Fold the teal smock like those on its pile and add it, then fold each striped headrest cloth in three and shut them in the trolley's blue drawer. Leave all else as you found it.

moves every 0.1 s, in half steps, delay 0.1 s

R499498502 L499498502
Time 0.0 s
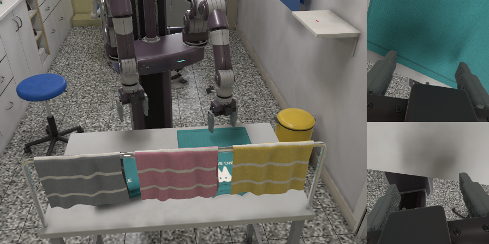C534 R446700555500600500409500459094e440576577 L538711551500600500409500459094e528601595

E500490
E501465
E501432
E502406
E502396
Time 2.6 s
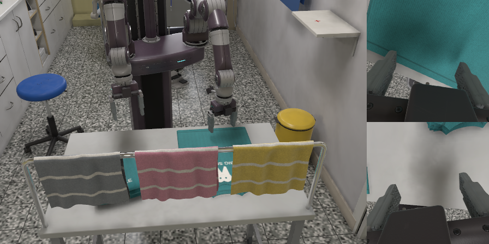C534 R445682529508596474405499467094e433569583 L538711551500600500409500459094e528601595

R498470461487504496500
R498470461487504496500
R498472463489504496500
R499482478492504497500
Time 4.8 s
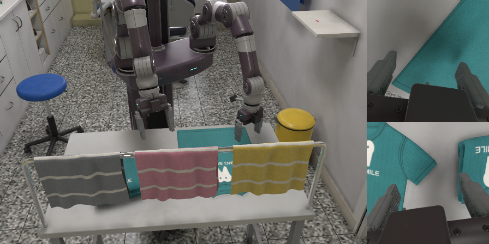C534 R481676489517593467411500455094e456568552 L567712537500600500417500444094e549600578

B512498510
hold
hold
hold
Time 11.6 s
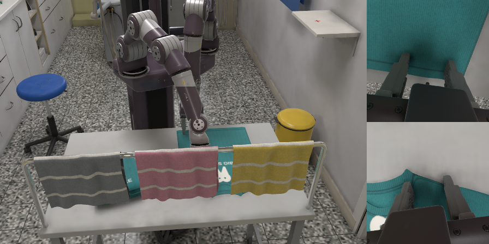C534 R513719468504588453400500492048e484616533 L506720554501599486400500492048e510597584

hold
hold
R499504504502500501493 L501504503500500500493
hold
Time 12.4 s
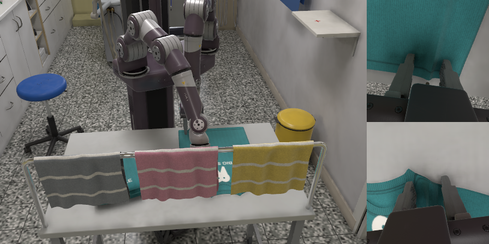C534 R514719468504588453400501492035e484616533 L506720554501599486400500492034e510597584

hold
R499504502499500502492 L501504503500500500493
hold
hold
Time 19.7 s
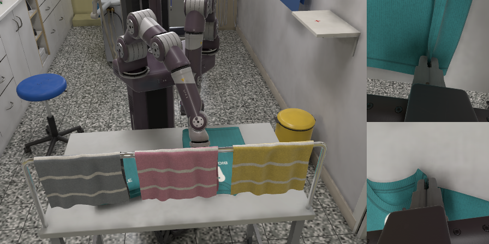C534 R513713468504588453400501492005e483610534 L506713553497599486400496492004e511590581

R496462501 L492464504500500506500
R493466502 L492468504499500508500
R493468502 L492472504501500511500
R493470502 L492474506503500511500e513480511
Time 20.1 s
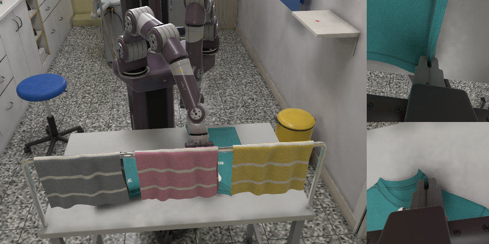C534 R512707468504588453400501492005e482604535 L504707553493599484401492492004e511583579

R489466501 L489466503503500511500
R482460503 L486452506500500515500
R481444500 L482444505500500515500
R477446501 L478448503501500515500
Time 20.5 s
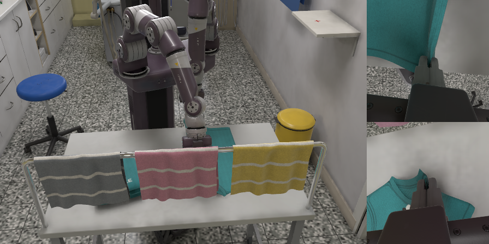C534 R509699468504588453400501492005e479597536 L502699553484597484402483492004e514576586

R481458500 L482460503500500513500
R492478499 L491480501
hold
hold
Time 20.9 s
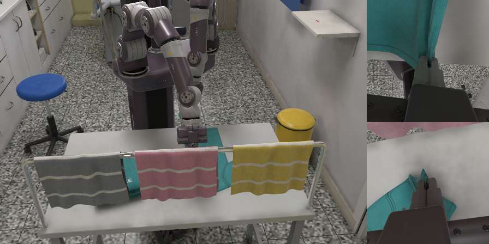C534 R506692468504588453400500492005e477593537 L499692553478596484403476492004e515573589

hold
hold
L501498504
L500498506
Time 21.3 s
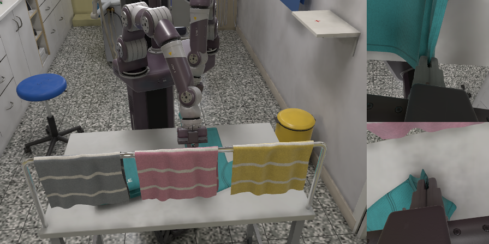C534 R506692468504588454400500492005e477593537 L499692553478596484403476492004e515573589

R501496503 L500498506
hold
hold
hold
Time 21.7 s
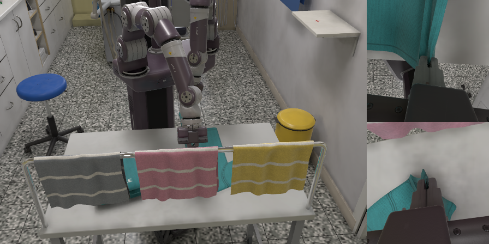C534 R506692468504588454400500492005e477592537 L499692554478596484403476492004e515573589

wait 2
R489478501 L491476501499500508500
R479456502497500501500 L480456502500500515500
R475444500 L474446502501500517500
R474444502498500499500 L472446502500500519500
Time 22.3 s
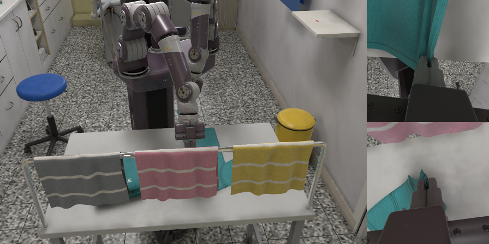C534 R502683467504588453400500492005e474587540 L494683553469593484406467492004e517569594

R473444500498500499500 L473446500498500518500
R471446499 L473446500498500518500
R471446499497500501500 L471446499499500516500
R471446499 L471448499499500516500
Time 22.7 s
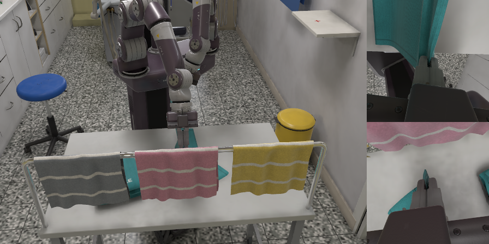C534 R497673467504587451400500491005e468580543 L489674553459589482410457492004e518565601

R471448499497500501500 L468450500498500518500
R471450499 L470452501500500519500
R468454500 L471454499499502516500
R471454499498502499500 L471456499500502513500
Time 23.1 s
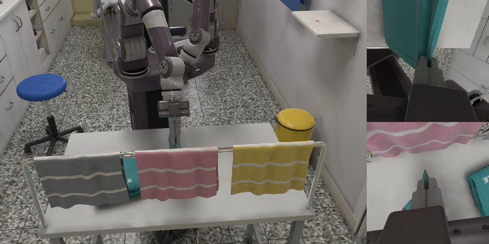C534 R490663466504587451400500491005e464574547 L483663552448584482416446493004e519562606

R471456499 L470456501499500510500
R471456499 L470456501499500510500
R470458501 L470458501498500512500
R471458499 L469460499498500512500
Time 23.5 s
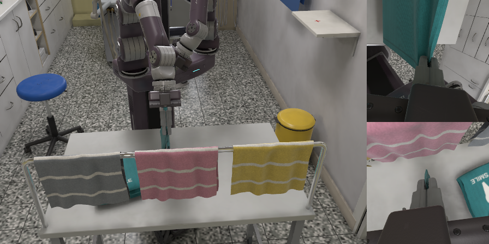C534 R483654466504586450400500492005e460569551 L475653552441579481421439493004e518560611

R469460499 L468460500501500511500
R468460500498500499500 L470462501501500511500
R468462500 L470462501498500512500
R470464501 L468464500498500512500
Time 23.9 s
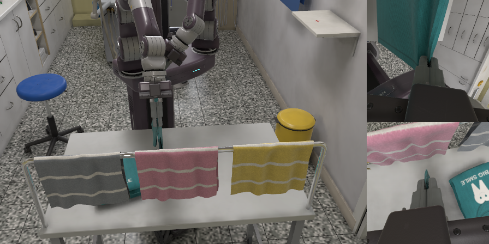C534 R476646465505586449400501492005e456566554 L469646551435574481426433493004e518559614

R468466500497500501500 L468464500499500510500
R471468499 L470468501499500510500
R481478500 L482480503
L495492503
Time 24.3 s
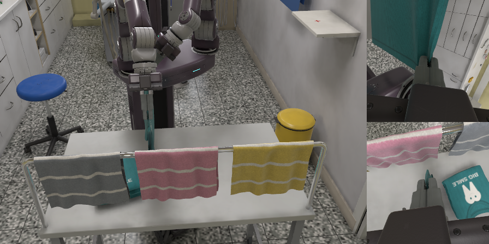C534 R471640465505586449400500492005e453564557 L464641551432570480429430494004e517559615

hold
hold
hold
hold
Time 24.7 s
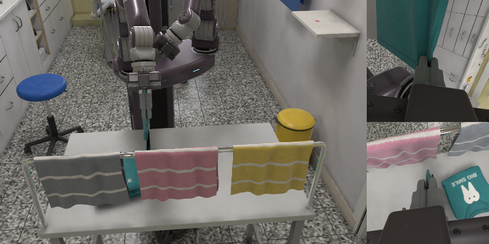C534 R471641465504586449400500492005e453564557 L464641551432570480429429494004e517559615

hold
hold
hold
hold
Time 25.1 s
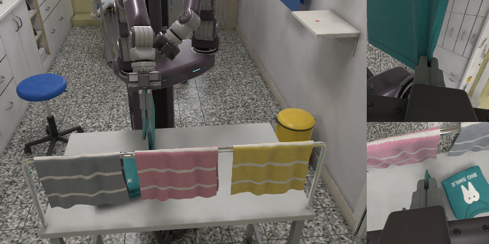C534 R471641465504586449400500492005e453564557 L464641551432570480429430494004e517559615

hold
hold
hold
hold
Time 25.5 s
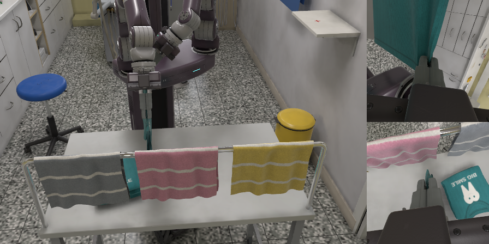C534 R471641465504586449400500492005e453564557 L464641551432570480429430494004e517559615

R503500503 L501500503
R511512504 L510514503
R520524504 L520528504
R526532504 L527536507
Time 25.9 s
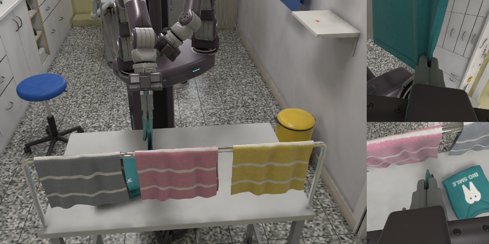C534 R473643465504586449400500492005e454565556 L466644551432570480429429494004e517559613

R532536506 L531540508
R534538506 L534542506
R536540507497500503500 L536542505
R540542506 L540544506501500498500
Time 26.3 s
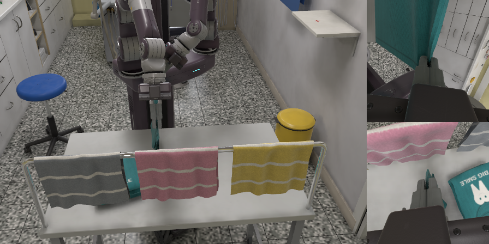C534 R481653466503585448400498492005e458568553 L474654551432570481429429494004e519561608

R544544506497500503500 L544546508499500496500
R546546506497498503500 L546548508499500496500
R548546507495498503500 L546548506
R548548507497500503500 L548548507501500496500
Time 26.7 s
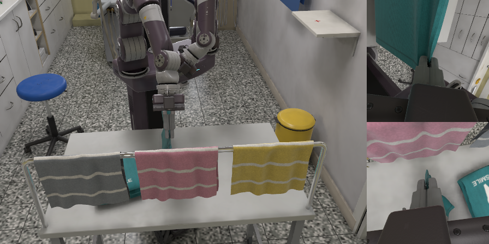C534 R491664466501584446400496492005e464574549 L484665552433572481428431494004e522564601

R548548507497500503500 L548548507
R548546507495500503500 L548546507499500496500
R548544507495500503500 L548546507
R546542508496498505500 L546544508
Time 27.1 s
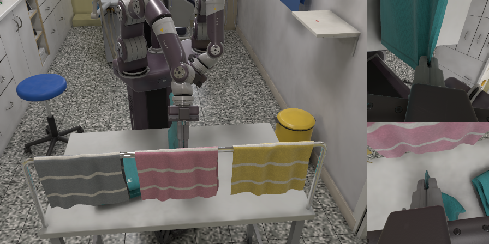C534 R501674467498583444401493492005e471582546 L494675553435573481426433494004e528569594

R546542506496498507500e540536485 L546544506501500498500
R546544506496498507500 L547544504501500496500
R547544504494500506500 L546544506
R546542506494500506500 L546544508
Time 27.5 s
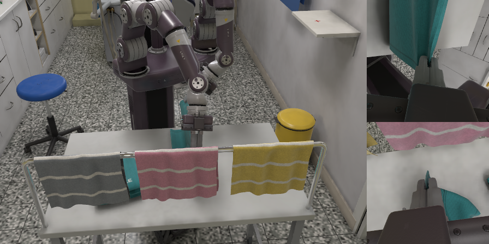C534 R510683468495581442401488492005e480591543 L503684554435574481426434494004e535576587

R546540506496498507500 L546542506499498497500
R546540506496498507500 L546542506499498496500
R546540506494498506500 L546542506
R544538506494498506500 L544540506
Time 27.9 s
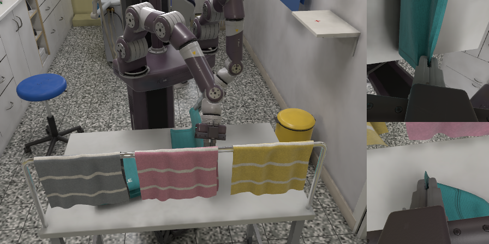C534 R520692469491579439402482492005e489601542 L513693555437575481425435493004e544583582

R545536504496500505500 L542536505501500498500
R544534506496500505500 L542534507
R542534505494498506500 L542534507
R541532504494496506500 L541534504
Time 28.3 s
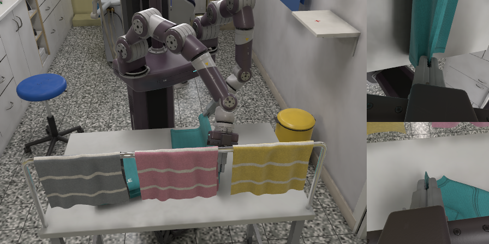C534 R530700470487576437403477493005e497612542 L523701556437575481424435493004e552590580

R541530504496498505500 L541532504
R539530504496498505500 L541530504
R541528504496498507500 L539528504
R539526504494498506500 L536528505
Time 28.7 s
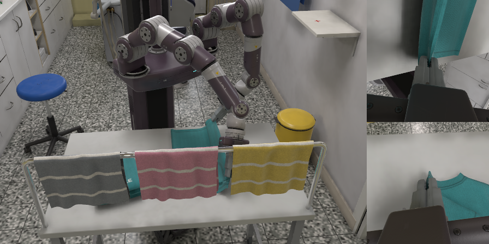C534 R540708471483573434405471492005e504623542 L533709557437575481424435493004e560597580

R537524503494498505500 L534526505
R533524502496498505500 L532522504
R532522504496498505500 L530522503
R530518503497498503500 L530520503
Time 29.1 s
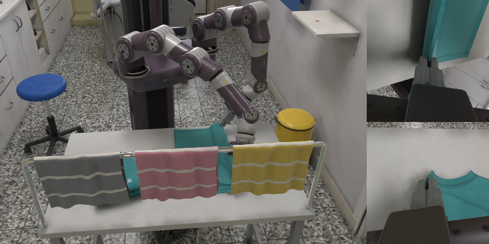C534 R547713471480571432406467492005e509635544 L540714557437575481424435493004e566603581

R527516502497498503500 L526516504
R516510501e510528503 L516510503
R504502501
hold
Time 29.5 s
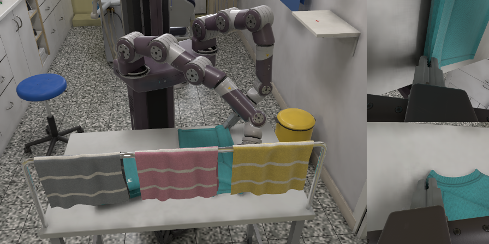C534 R550715472480570432406465492005e511641544 L543716558438576481424435493004e569606582

hold
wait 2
R496498499
L496498499
R496498499
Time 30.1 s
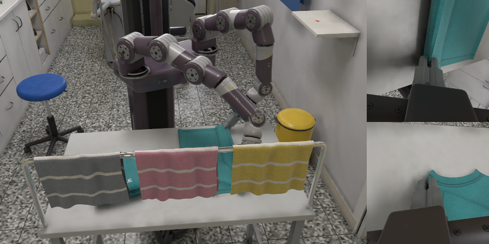C534 R550715471480570431406466492005e511640544 L543716557438576481424436493004e569606582

hold
hold
R497498501
R497498501500500500507 L499498502500500500515
L499498502500500500508
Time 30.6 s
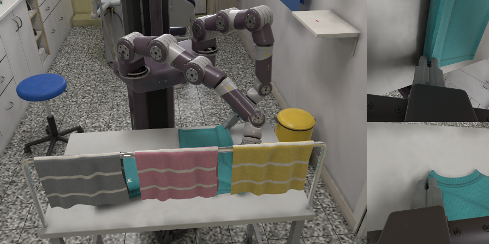C534 R550715471480570431406466492005e511641544 L543716557438576481424436493005e569606581

hold
hold
R497498501498500499512 L499496502498500499512
R499498502 L502496501
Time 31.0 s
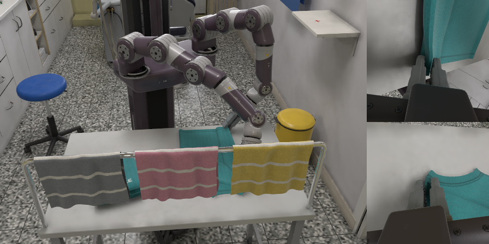C534 R550715471480570431406466492024e511641544 L543716557438576481424436493013e569605582

R501492503 L508492502500500500513
R501482504 L516484503
R503468505500500500504e507470498 L522476503
R503456505e507456498 L527470502e506490506
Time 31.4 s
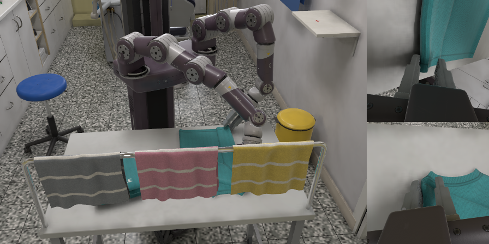C534 R551712471480570431406466492028e512637544 L546713558437576481424435493026e570603584

R500452506503500497507 L529468503500500494508e501474517
R494452506506502489500 L524468503501500484500
R487448507507502485506 L518464502503500478507
R481446509507502485500 L514464502503502478500
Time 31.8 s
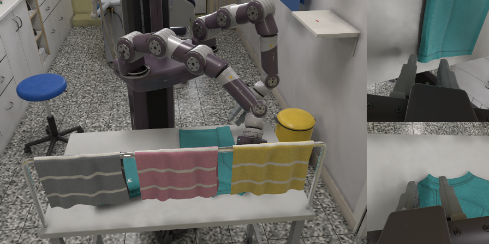C534 R551703472484572433405471492041e510623544 L552707558443580481419441493041e568595587

R475450511509502486506 L512464502501502477506
R475456513509504486500 L513462500502500475500
R469464513509504486500 L508468501502500482500
R462470513510502488500
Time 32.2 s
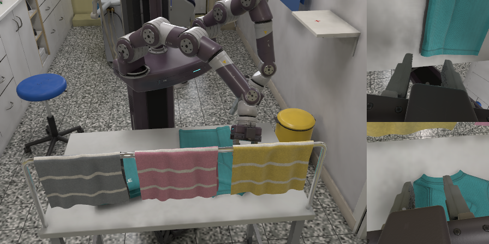C534 R546693475492577437402483492047e504608545 L555699558459589482410457492047e561584591

R454474513511502491504 L499496502501500498500
R444478512511502493500
R434480515511502493500
R426480516511502491500
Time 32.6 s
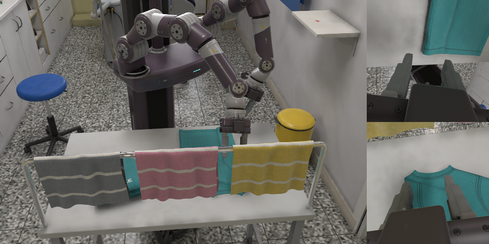C534 R535688477496582443401490491051e495596545 L555699558459590482410457492047e561584591

R422482515511502491504
R420486514511502493500
R422490515511502493500
R424494516511502491500
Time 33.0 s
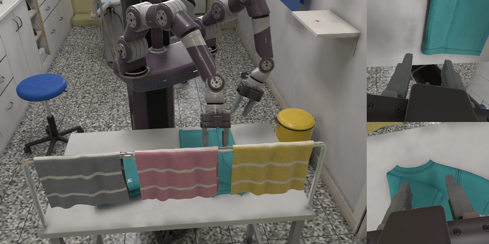C534 R520685480501586449400496491055e484586546 L555698558459590482410457492047e561584591

R428496515511500493500
R430500516509500499500
R433506514508502501500
R433512514508502502500
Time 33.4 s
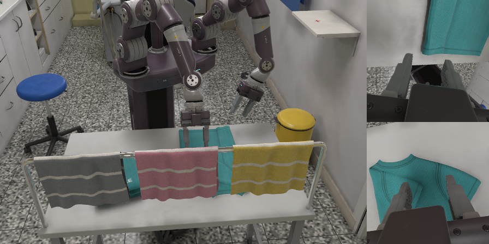C534 R505685483504589455400500491055e475581546 L555698558459590482410458492047e561584591

R433514514508500502500
R433518514508500501500
R434522515508500501500
R434524515508500502500
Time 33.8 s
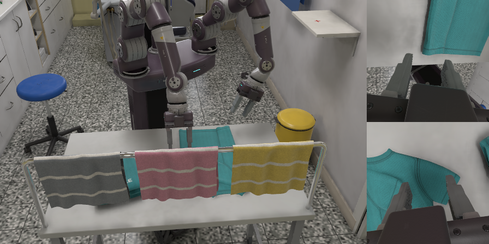C534 R491689485504592460400501492055e468580544 L555698558459590482410458492047e561584591

R448520511
R475510507502502501500
hold
R499498502
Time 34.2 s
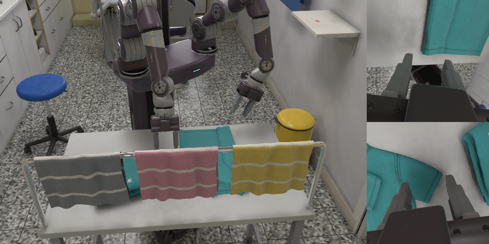C534 R483692487503593463400500492055e465581543 L555698558459590482410458492047e561584591

hold
R499498502
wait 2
R501498503
hold
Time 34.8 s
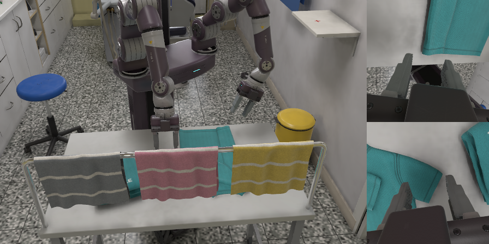C534 R483692487503593463400500492055e465580543 L555698558459590482410458492047e561584591

hold
hold
R499508502 L475502498502500494500
R501520503500500500497 L451506497502502488497
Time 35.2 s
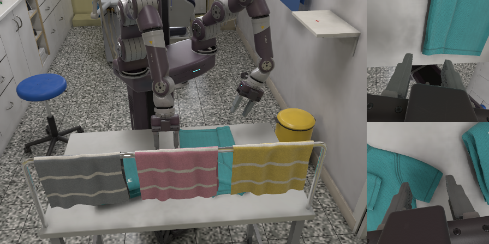C534 R483694487503593463400500492055e465581543 L552699558462591483409460492047e560584590

R499526502502500501500 L439506495502502486500
R500526500 L440506496502500486500
R502524501 L445506495500500485500
R502522501501500498496 L447508496500500485500
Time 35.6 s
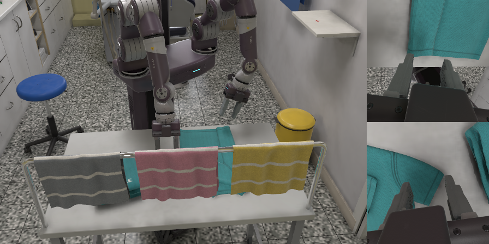C534 R484700486503593464400500492048e467586541 L539701556472595485405471492044e548581586

R501522503 L447508496502500486500
R501524503 L446510498502500488500
R502524501500500500500 L450510499502502488500
R502524501502500501496 L452510499502502488497
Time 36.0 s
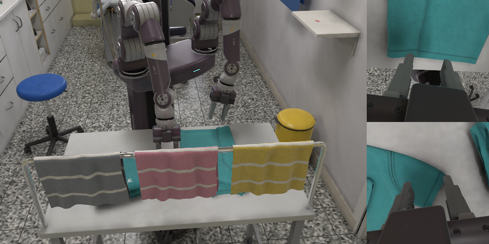C534 R484705486503594465400500492044e467591540 L528703555482597487402480492044e536581583

R503524503 L452510499502500488500
R504524501 L453512498501500492500
R501524503 L454512500500500494500
R501524503500498500496 L456512501500500494500
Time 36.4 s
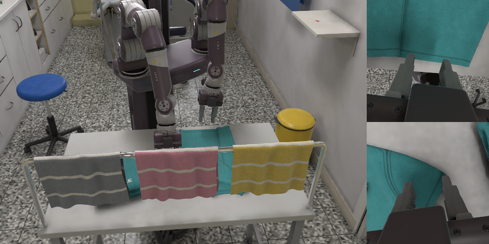C534 R484711486503594465400500492040e468596539 L518706554488599488401487491041e525583580

R502522501 L456514501501500492500
R502522501502500501500 L456516499501500492497
R501512503 L458516501500500494500
R501502503 L460516502500502494500
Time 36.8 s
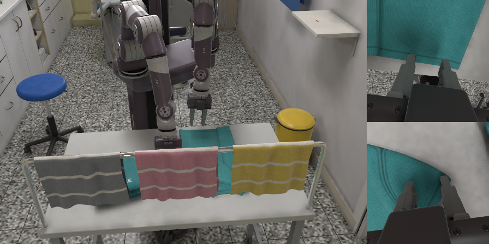C534 R485715486502594467400500492040e469600537 L510710554494599488401492491038e515586578

L462516501500502494500
L466516500500500494500
L466518500502500494500
L466518502502500494497
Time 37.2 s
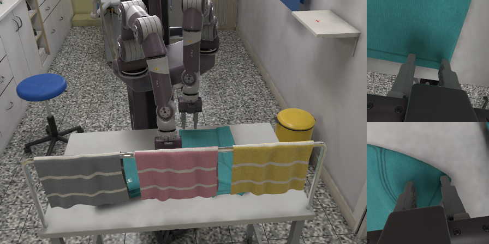C534 R485715486503594466400500492040e469600537 L501715554499599489400498491038e506590576

L472512502502500494497
L487504502e485506500
hold
hold
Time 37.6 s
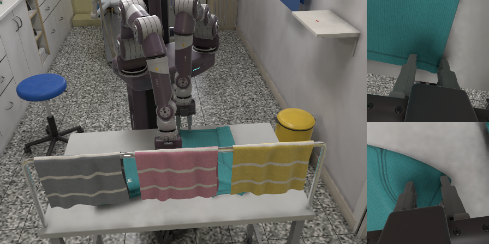C534 R485715486503594466400500492040e469600537 L498716554501600490400501491035e502592576

hold
hold
hold
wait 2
L503498503
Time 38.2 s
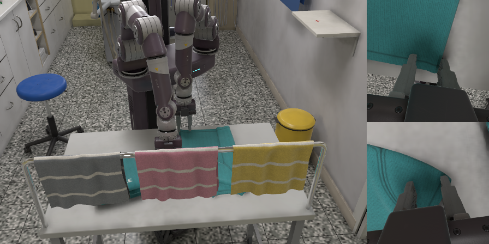C534 R485715486503594466400500492040e469600537 L498716554501599490400500492035e502591576

hold
hold
R499500502 L501500503
R499508497 L501508503
R500516494 L501514503
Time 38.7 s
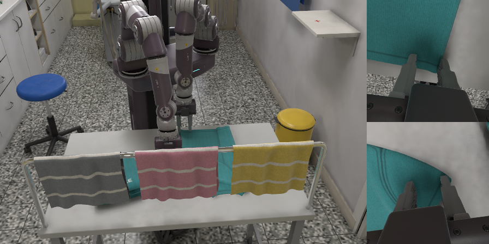C534 R485716486503594466400500492040e469601537 L499716554501600490400500492035e503592575

R500516494 L500516500
R499512496 L502512501
R500508500 L501508504
R499504502 L501506504
